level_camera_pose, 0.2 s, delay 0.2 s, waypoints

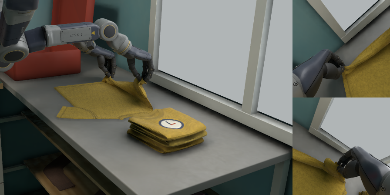R 4 428 1454, 17 98 10, 86 -19 48, 0, tips 15 42 123, 21 57 125, 4 56 125, -13 52 122, -27 54 109. L -128 487 1668, 17 98 10, -86 19 -48, 0, tips 16 -49 121, 21 -58 126, 3 -52 124, -12 -48 122, -28 -50 109. Base. Camera 527, 2 33 95, 100 -5 0
R501607613517598510586481548000t500500500i500500500m500500500r500500500l500500500 L468622667517598510414519452000t500500500i500500500m500500500r500500500l500500500 B500500500

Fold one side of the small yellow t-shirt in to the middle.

R498607612518598510586480548000t500506498i499494498m500500499 L468622667518598510415520452000t504470481i498527487m502510494r500499500l501499500
